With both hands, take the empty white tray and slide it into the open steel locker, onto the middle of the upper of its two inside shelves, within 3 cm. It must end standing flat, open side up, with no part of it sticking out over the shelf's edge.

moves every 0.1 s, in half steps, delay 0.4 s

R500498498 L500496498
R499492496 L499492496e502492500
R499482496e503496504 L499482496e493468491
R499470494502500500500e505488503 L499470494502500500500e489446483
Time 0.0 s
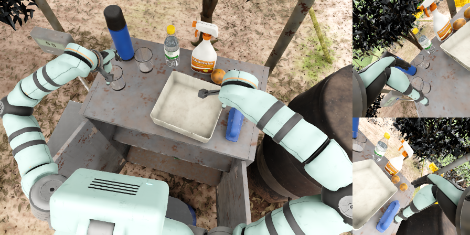C566 R535659341500600500528500596080t513490603i518589604m503590605e575613259 L442670369500600500472500404080t513510603i518411604m503410605e373662328

R501460492e502474502 L499460494e491438481
R501452494e498464500 L499450494e495434483
R499446496e496462503 L501444496e500432486
R500446498e496464503 L502446498e502438488
R500452500e496464501 L500452500e502446489
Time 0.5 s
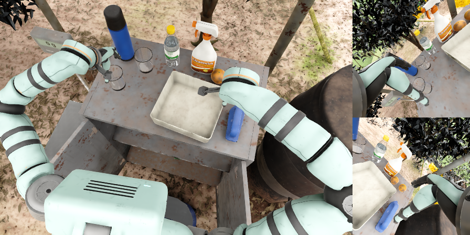C566 R534654340500600500528500596080t513490603i518589604m503590605e575611259 L442666368500600500472500404080t513510603i518411604m503410605e371655326

R500456500e496464501 L500456500e501452492
R502458500e496464501 L500456498e501452492
R502460498e498466500 L502460498e501454492
R499460496e498468502 L502460498e503456493
R500458498e496466503 L500458498e503456493
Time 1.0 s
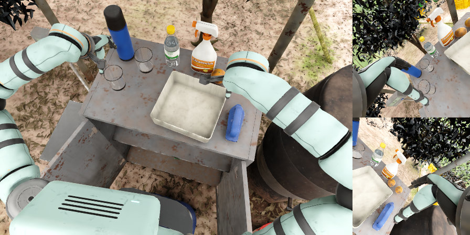C566 R534640340500600500528500596080t513490603i518589604m503590605e574600258 L442652368500600500472500404080t513510603i518411604m503410605e370637322

R500462498e496466503 L500460498e501458494
R500464498e498468502 L502462498e501460496
R502460500e498468502 L500460498e503458495
R502460500e499468504 L500460498e501458496
R500460498e499468504 L500460498e501456496
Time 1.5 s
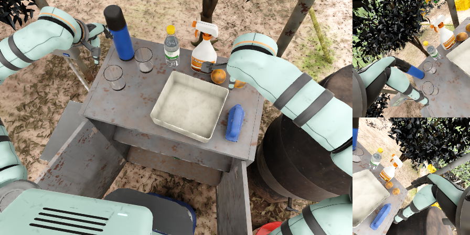C566 R534629340500600500528500596080t513490603i518589604m503590605e573590258 L442641368500600500472500404080t513510603i518411604m503410605e370623319

R500460498e499468504 L502460498e501456496
R500464498e501472506 L500462498e502458498
R502468498500500500500e503472506 L500468498e502460498
R502478498e503478506 L502478498e500466498
Re503492506 Le500482500
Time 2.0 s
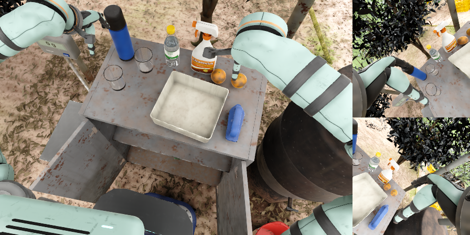C566 R534619341500600500528500596080t513490603i518589604m503590605e573581258 L442630369500600500472500404080t513510603i518411604m503410605e370611318

L500496498
L500496498498500500500
hold
hold
R495502493491494495500t500501501i500499501m500498500 L503500493497506505500t500499500i500501500m500502500
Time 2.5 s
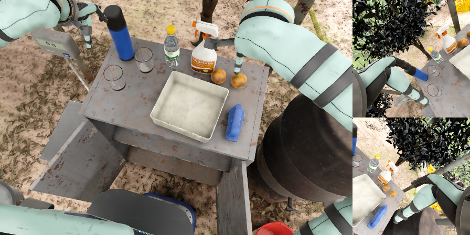C566 R535613341500600500528500596080t513490603i518589604m503590605e574574259 L442625369500600500472500404080t513510603i518411604m503410605e370601317

R488512488480488489500t500507501i500493501m500493500 L509506491491512507500t500493501i500507501m500507500
R479522485471480482500t500511501i500488501m500488500 L512512488483520511500t500489501i500512501m500512500
R473528484462470478500t500514501i500490500m500488500 L518518485480526515500t500485501i500514501m500512500
R468532479455460475500t500512500i500494499m500488500 L520522483477534518500t500487500i500512500m500512500
R465534473453450473500t500512500i500493499m500488500 L521522478475540518500t500488500i500511500m500512500
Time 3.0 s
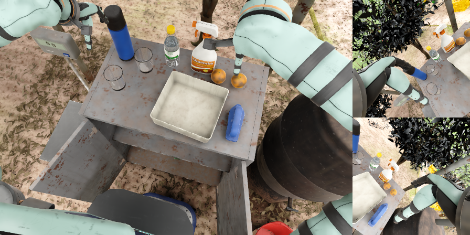C566 R534615339504600493524506597080t513492604i518586605m503587605e572575261 L443626368497600496468495405080t513508604i518414605m503413605e371601318

R465534471453442473500t500511500i500490500m500488500 L523522476478542516500t500493500i500510500m500512500
R467534473455440475500t500505500i500489500m500495500 L523520476482542513500t500495500i500505500m500505500
R470532474458436478500t500504500i500496500m500496500 L519520477483542511500t500496500i500504500m500504500
R474532476461434482500t500499500m500499500 L517522479485544510500
R476534479463432486500t500508499i500495499m500496499 L517522481487544508500i500503500
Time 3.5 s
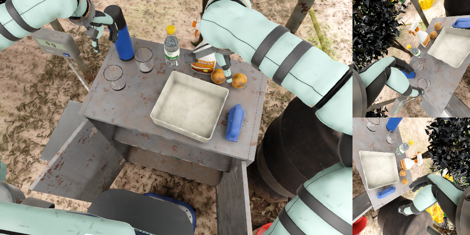C566 R527624334534587465494539592049t513509605i518572606m503570605e564575270 L447632363479596480445471422047t513491605i518432606m504430605e378602322

R479534481464430490500t500501500i500498500m500499500 L520522483489546506500t500489498i500508498m500505499
R481534483467430493500t500506499i500495499m500497499 L518524483490548504500t500498500i500501500m500501500
R483534482467428499500t500499500i500501500m500500501 L518526483492548501500t500501500i500498500
R483534482471428507500i500501500e509554519 L518528483494550499500
R485534484474428512500m500501500e520562513 L518530483495552497500m500499500
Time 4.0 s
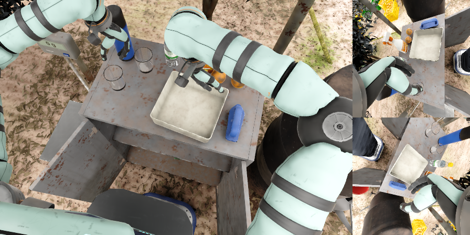C566 R520633328571564470457573552034t513516604i518563605m504563605e554581281 L452639358461590479422456456036t513486605i518438606m504436605e387606325

R489538483477428518500e526566508 L518532485499554494500i500499500
R492540485481428523500e533578503 L520534487501554492500
R492542487489430532500 L520538489504554487500
R494548489498432541500 L523544490507554483500
R499558492512442547500 L525552494511552478500e509582491
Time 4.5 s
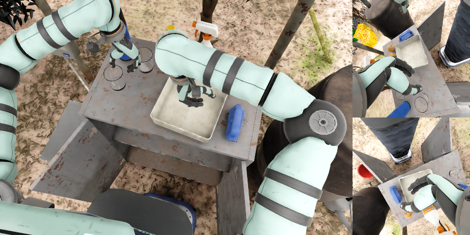C566 R515644326577563507437577491034t513516604i518563605m504563605e555594286 L456648355455589495411455501034t513484604i518437605m504437605e392614328

R503568493523454553500 L526560498514550473500
R507582493535478557500 L529572503517540469500
R511592494542506558500e531690378 L533580507521528466500
R517592493540534550500e503676366 L534582509523514468500
R519588491533556541500e480650363 L532580513522500472500
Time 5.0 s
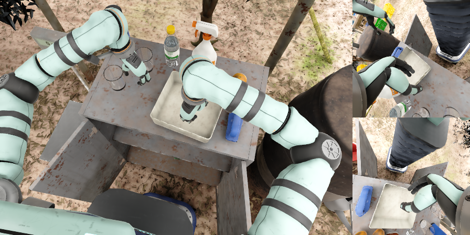C566 R512661325527584548432552448034t513516604i518563605m504563605e572630278 L464664355478595523418469548035t513485604i518437605m504437605e395637326

R517582491523566533500e458622379 L531576517521488478500
R517578493516572526500e441602394 L531574519518480483500
R515570494509568521500e432580418 L529566520514478488500
R511560494504558514500e432562440 L525556516513478494500
R509548494501548508500e439544459 L520544513512482496500
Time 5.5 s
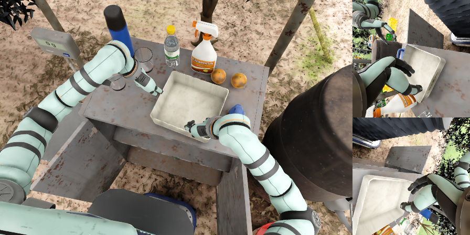C566 R516684324511571569406529485034t513516604i518563605m504563605e574667250 L473684359505591541417481552035t513485604i518437605m504437605e396659317

R507536493499538506500e447532470 L518534509510486496500
R503524493499528504500e458522480 L513524504506488499500
R501516494500520502500 L506514501504492499500
L504506499
R497500496
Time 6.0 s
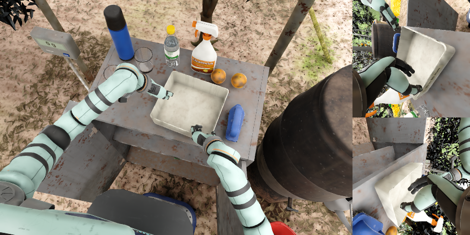C566 R522700323538570560409515540034t513516604i518563605m504563605e557687229 L480700364504585553407483534035t513485604i518437605m504437605e402672307

hold
hold
hold
L498496498
L498494498
R498494498 L497492496
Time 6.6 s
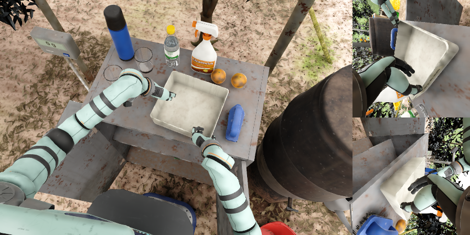C566 R522704322544571555415514550034t513516604i518563605m504563605e551691225 L482704365502584555406483529035t513485604i518437605m504437605e404674305

L497494496
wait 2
R510516513t500504500i500496500m500496500 L500516512t500496500i500504500m500504500
R522536527t500505500i500495500 L500534524t500495500i500505500m500505500
R528542534m500496500 L500542528500498500500i500505500m500505500
R526540534500502500500t500504500i500495500m500496500 L502540526t500496500i500505500m500505500
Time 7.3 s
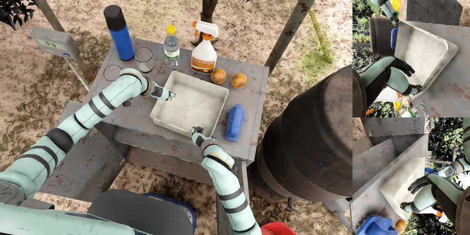C566 R522703322544571555414514550034t513516604i518563605m504563605e551691225 L482703365502584555406483529035t513485604i518437605m504437605e404674306

R518532525t500503500i500496500m500496500 L501530520t500496500i500505500m500505500
R513520516t500503500i500495500m500496500 L498520512t500496500i500505500m500505500
R505510507t500504500i500495500m500496500 L499508504t500496500i500505500m500505500
R500500500i500495500m500496500 L500500500t500496500i500505500m500505500
Rt500504500i500495500m500496500 Lt500496500i500505500m500505500
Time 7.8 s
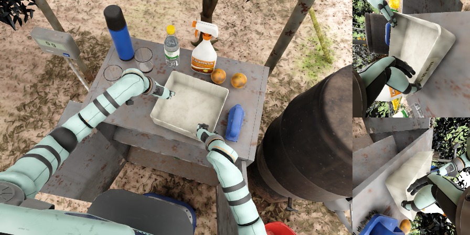C566 R528714330544571554415514551023t513521604i518557605m504558605e553689229 L482713371501584554406483528023t513479604i518444605m504443605e408673306

Rt500504500i500495500m500496500 Lt500496500i500505500m500505500
Rt500504500i500495500m500496500 Lt500496500i500505500m500505500
Rt500504500i500495500m500496500 Lt500496500i500506500m500505500
Rt500504500i500495500m500495500 Lt499495500i500505500m500505500
Rt500504500i500497500m500495500 Lt499495500i500502499
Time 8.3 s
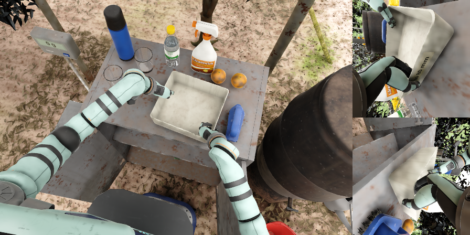C566 R530716332544571555415514551011t513526604i518550605m504552605e554689230 L482716373501584554406483528010t513473604i518451605m504451605e409673306

Rt500504500i500499499m500495500 Lt500495499i500506498m500502499
Rt500501500i500496499m500500499 Lt502484493i499513494m500506496
Rt501512496i499489496m500497498 Lt504473486i498519490m501510494
R500496498t502523489i498481492m500493496 L498496498t504469483i497520489m501510494
R500488498t504529484i498477488m501490495 L498488498m500508495
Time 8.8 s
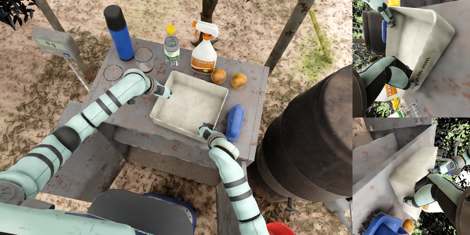C566 R530716332544571555415514551002t513531605i518546606m504546605e554689230 L482716373501584555406483528001t513469605i518456606m504456606e409673306

R500478498m501491495 L498476498t503470484
R499466496t503529484i497476487m501491495 L500464498
R499460496 L498462498
R500474498i498477488 L498474498
hold
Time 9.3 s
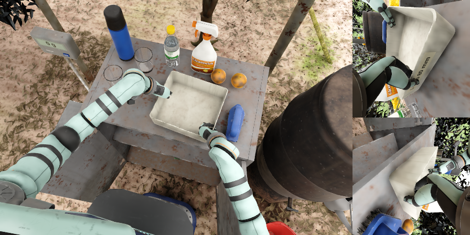C566 R530715332544571555415514551000t514534604i518544606m504544604e554689230 L482714373501584554406483528000t513468604i518458605m504458605e409673307

hold
hold
R495484483492500501500 L494490487494500503500
R489470467485500504500 L489482471487500506500
R485458456477502510500e502498510 L485474458479500509500
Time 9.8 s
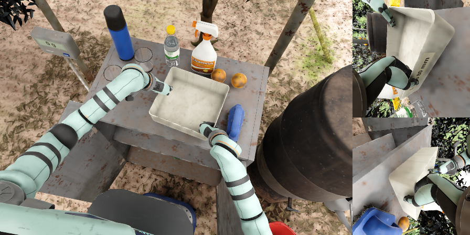C566 R530709332544571555415513550000t514533604i518544606m506544604e555688231 L482709373502584554406483529000t513468604i518458605m502457604e408672308

R484452448473502510500e505496517 L481470446474500512500
R486450448471500511500e514488524 L481470442470498515500
R488448449469498511500e521480529 L483472442470498515500
R490452449467498511500 L482474440470498513500
R490456451467498511500 L482478438470496513500
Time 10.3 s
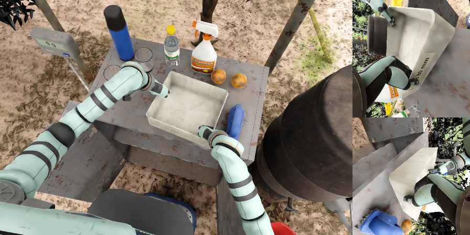C566 R527703324539580545414515549000t514533604i518544606m506544604e556687232 L480705365498590543407482531000t513468604i518458605m502457604e406671309

R492458451469496511500 L481482434470494513500e491492507
R494462450469496511500 L483482432470494513500
R496468448467496511500 L485486430470496513500
R497474446467494511500 L486492425470496513500
R501482443469494511500t504529483m498490495 L489500419470494513500
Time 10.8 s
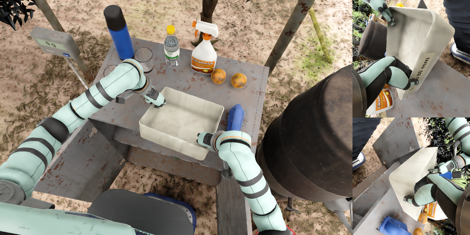C566 R524691310529593521411518542000t514533604i518544606m506544604e563682238 L475699348486598517408481534000t513468604i517458605m502457604e402667312

R504490439471494511500e532472485 L493508416471494511500
R508502438473496508500e524484472 L499516417473494510500
R511514442477496506500 L504524422477496510500
R514524447483496505500 L507534432483496507500e508530474
R517534453486496504500 L511542442486496504500e511538470
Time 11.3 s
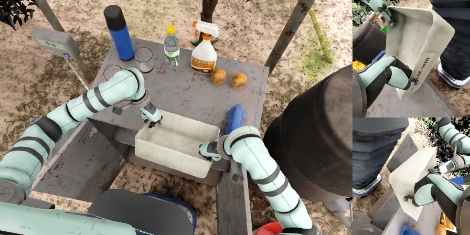C566 R523685295518598496407519532000t514533604i518543606m507544604e575670240 L471698327476596488408481535000t513468604i517458605m502458604e398666312

R518542463490498502500 L513546453490498504500e516534471
R518550471492498499500 L515554465494498503500
R519560481 L517562477
R521568491500498498500e465538457 L516570487502500500500
R518576499506498497500 L518574499508498499500
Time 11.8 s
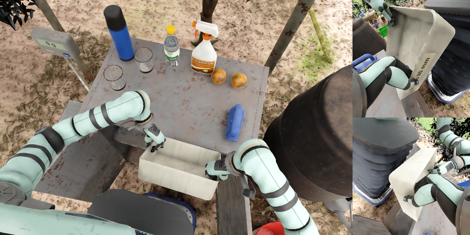C566 R527692280513597480405518526000t514533604i518543606m507543604e579670229 L474707308471591471408482534000t513468604i517458605m502457604e398673306

R515580506511498494500 L516576510514498498500
R512580510519498491500 L513572516519498495500
R508576513527498490500e420548458 L510564523527498494500
R502564512531496489500e416542457 L504550524531498493500
R498552511533496489500e425530459 L499538520533498491500
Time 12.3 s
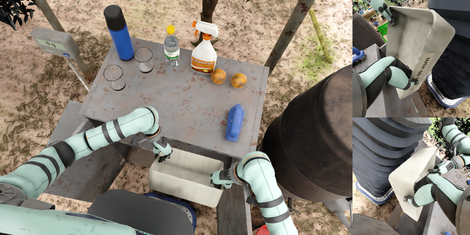C566 R533714278514597481405518524000t514533604i518543606m507543604e568681214 L479729305472592472407481532000t513468604i517458605m502457604e405682296

R495542509533498489500t504530483i498479489m498490494e433522460 L495528519535498490500
R495536509533498489500 L494520515535498492500
R495532507533498489500 L492516513533498493500
R493530507533498491500m497488493 L492512513533498493500
R493528507533498491500 L490510514533498493500
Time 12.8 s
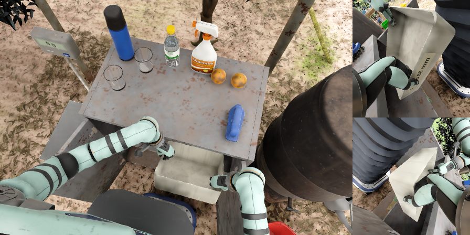C566 R535731281520598506405518527000t514533604i518543606m507543604e552690205 L481742311479598495405481526000t513468604i517458605m502457604e406686289

R493528507533498491500t505530483m498490494 L490508512533498493500
R491526509533498491500m500493497e459498470 L487508510534498495500
R491526509533498491500 L488506512534498495500
R490526512533500491500 L488506514531498493500
R490526514533500491500 L488508514531498493500
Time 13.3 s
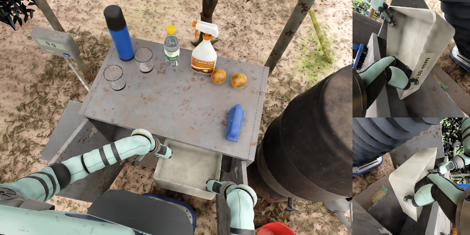C566 R533741284527590534406516530000t514533604i518543606m504543604e538692194 L480747316486596524403481518000t513468604i517458605m502457604e400690282

R489526518533500491500m499492496 L486508516534498495500
R485526521533500491500 L485506519534500495500
R482524525533502493500 L481506523533500493500
R480522529533504493500m501495497e527502518 L482506527531502493500
R481518531527504494500 L484504529526502496500
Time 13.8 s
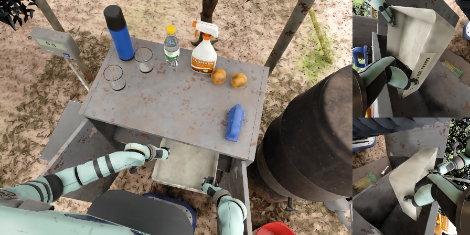C566 R531749288532573560407514533000t514533604i518543606m505543605e531691188 L477749320492585551402484511000t512468604i517458605m502457604e394692274

R482512527519504495500e590492546 L486500527520502497500
R492508513510504496500e581490538 L492500515512502498500t504470483i498521488m502508496
R502504502e531494515
Re504500501
R500496498t504530483m501494497
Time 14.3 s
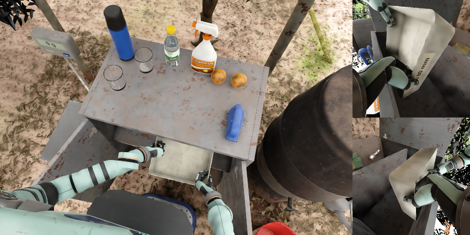C566 R526755296538552577408510538000t514533604i518543606m503543604e537691192 L473751328497569573401487509000t512468604i517458605m502458604e391693268

hold
Lm500507496
R500502500e498506498 L498502500
R500512500e493514497 L498510500e503516493
R500522498e493524495 L498520500e501526496
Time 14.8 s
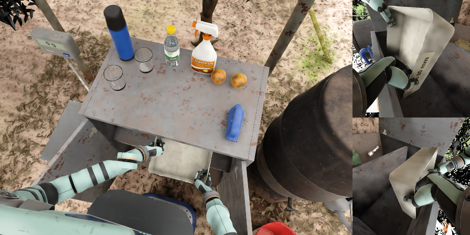C566 R526756297539550578409509539000t514533604i518543606m504543604e547690197 L472751329499566575401487509000t513467604i518457605m504457605e390693267

R502530498e495532497 L500528500e500534500
R502536498e497540496 L500536500e500542500
R502544498t503529484m500493497e507542503 L500542500e500546500
R502552498e507544509 L500548498e502546500
R500548498e496544503 L498546500e502544498
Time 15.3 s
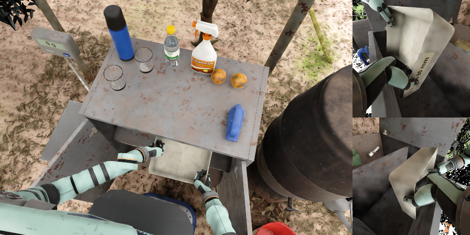C566 R526761297539550577409509540000t514533604i518543606m504543604e547695197 L472756329498566575401487509000t513467604i518457605m503457605e391698267

R500542500e494542499 L498542500e502544498
R500540498e493542497 L498538498500498502500e500542498
R500534498e491542493 L498534498e498542500
R500534498e493542495 L498534500e498542500
R500538498e496540499 L500538500e500544498
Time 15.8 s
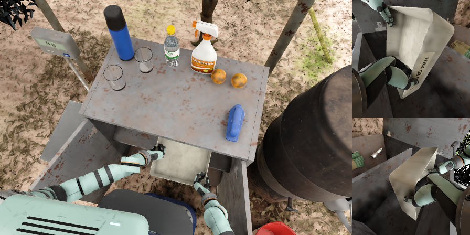C566 R526775297539550578409509539000t514533604i518543606m503543605e548706198 L472770329498566575401487509000t513467604i518457605m503457605e391710267

R502538500e495540497 L500536500e500542498
R502538500e496540499 L500538500e500542498
R500536498e495540497 L498538500e500542498
R500534498e495540497 L498534498e498542498
R500538498e496540499 L498536498e498542498
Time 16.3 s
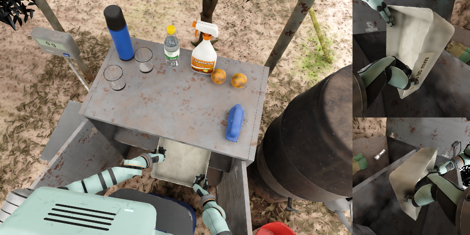C566 R526785297539550578409509539000t514533604i518543606m503543605e548716198 L472780329498567575401487509000t513467604i518457605m503457605e391720267

R500536498498500498500e496540499 L498536500e500542498
R500534498e495538497 L498534500e500542498
R500536498e498538498 L498536500e500542498
R500538498e498540500 L500538498e500544498
R500538498e498540498 L500538498e500544500
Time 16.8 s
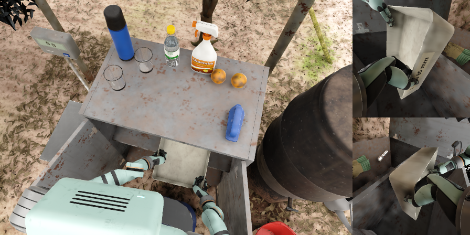C566 R526796297539550577409510539000t514533604i518543606m503543605e547727198 L472791329498567575401487509000t513467604i518457606m503457605e390732268

R500536498e496540499 L498536500e498544498
R500536498e496540499 L498536500e500544498
R500536498e496540499 L498538498e500544498
R500534498e495540497 L498534500e498544498
R500534498e496540499 L500534500e498546498
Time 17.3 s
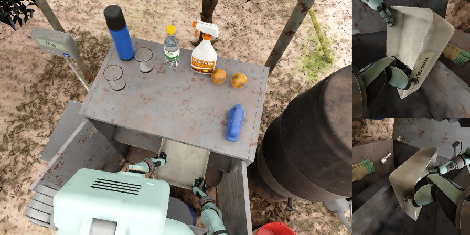C566 R526808296538551577408510539000t514533604i518543606m503543605e548737198 L472802329498567574401487509000t513467604i518457605m503457605e390743268

R502536500502502500500e498540498 L500534500e500546498
R502530500e495540497 L500530500e498546498
R500522500e494536491 L498522500e494544499
R500514500e493526495 L498512500502500500500e496530499
R500504500502500498500e496512499 L498504502e500512498
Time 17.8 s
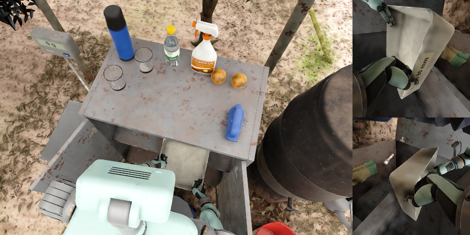C566 R526819297539551577409510539000t514533604i518543606m503543605e548751198 L472814329498567574401487509000t513467604i518457605m503457605e389758268

R500498498e498502500 L500498500
Re498500500 L500498498
hold
R500500498
hold
